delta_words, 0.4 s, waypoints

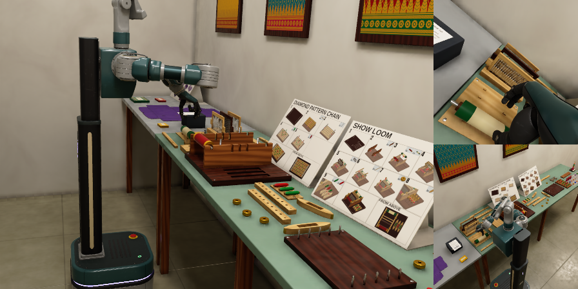R -121 435 2244, 0 100 0, 94 0 33, 51, tips 15 14 124, 24 80 125, 7 80 125, -10 41 66, -21 39 59. Base. Camera 1348, 1 25 97, 100 -5 0

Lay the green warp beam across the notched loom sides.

R down 82 near 1 tipaway 0 open 1t500500500i500500500r500500499l500500500 B500500500
